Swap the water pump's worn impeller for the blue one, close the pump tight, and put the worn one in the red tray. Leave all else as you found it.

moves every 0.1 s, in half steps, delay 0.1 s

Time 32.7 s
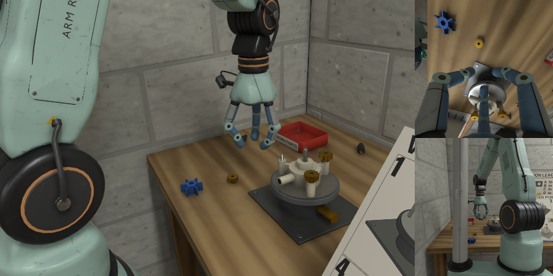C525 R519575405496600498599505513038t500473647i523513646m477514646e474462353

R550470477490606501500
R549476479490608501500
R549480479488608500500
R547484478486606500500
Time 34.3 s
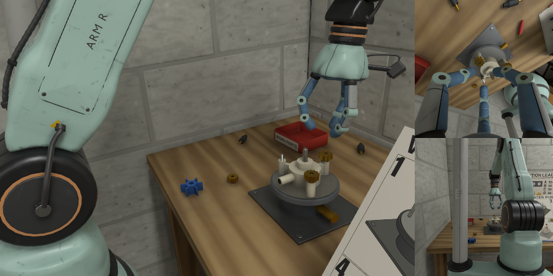C525 R551564389483598493427483433038t500473647i523513646m477514646e491470355

hold
hold
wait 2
R501522503507464504500
R504544505512432507500
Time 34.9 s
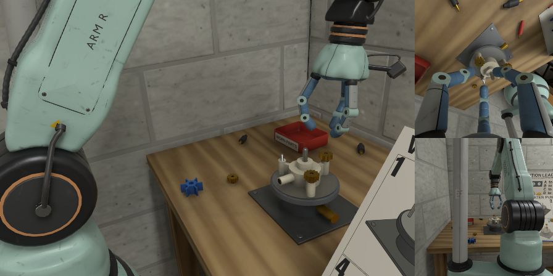C525 R551564389483598493430483431038t500473647i523513646m477514646e492471355

R505556503508444505500
R502556501504472500500
R500546500503490499500
R498534499
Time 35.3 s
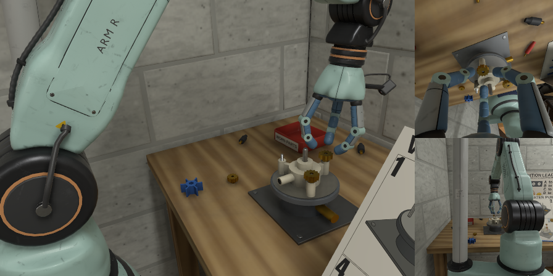C525 R552575390483598492457486411038t500473647i523513646m477514646e495474357

R500516500
hold
R500500500
hold
Rt500506500i496498500m505497500
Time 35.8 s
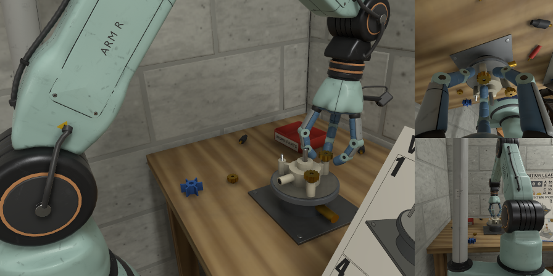C525 R552579390483598493458486410038t500473647i523513646m477514646e496475358

R499500502500498500500t500503500i499499500m502499500
R499500502500496500500t500509497i490494496m511494496
R500500500502496501500t500505500i497498500m504497500
R500500500502496501500i498499501
